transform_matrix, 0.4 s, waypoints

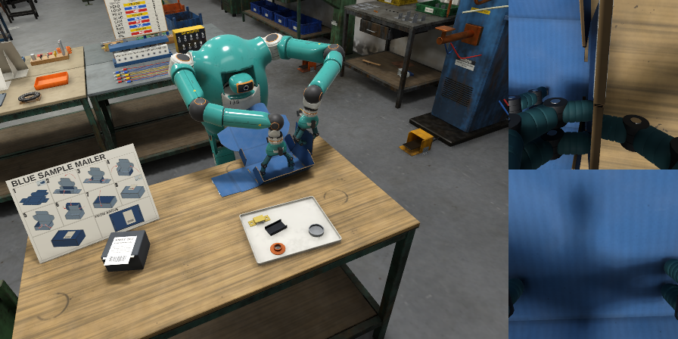R 501 -9 837, 1 0 -100, -1 100 0, 119, tips 0 -69 145, 12 68 147, -12 67 147. L 481 139 912, -7 -11 -99, 0 99 -11, 0, tips 0 9 130, 12 -5 132, -12 -7 125. Base. Camera 1585 -542 1739, -75 29 -59, 41 91 -7
right matrix: -1.000 -0.011 0.005 0.501 -0.011 1.000 0.003 -0.009 -0.005 0.003 -1.000 0.837; gripper: 0.119; thumb: 0.000 -0.069 0.145; index: 0.012 0.068 0.147; middle: -0.012 0.067 0.147
left matrix: -0.998 -0.003 -0.069 0.481 0.005 0.994 -0.106 0.139 0.069 -0.106 -0.992 0.912; gripper: 0.000; thumb: 0.000 0.009 0.130; index: 0.012 -0.005 0.132; middle: -0.012 -0.007 0.125
base: 0.000 0.000 0.000

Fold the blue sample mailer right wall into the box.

right matrix: -1.000 -0.006 0.001 0.500 -0.006 0.999 -0.035 -0.010 -0.001 -0.035 -0.999 0.826; gripper: 0.117; thumb: 0.000 -0.066 0.146; index: 0.012 0.067 0.147; middle: -0.012 0.069 0.147
left matrix: -0.997 0.003 -0.071 0.481 0.006 0.999 -0.035 0.121 0.071 -0.035 -0.997 0.912; thumb: 0.000 -0.004 0.123; index: 0.012 0.016 0.115; middle: -0.012 0.002 0.118
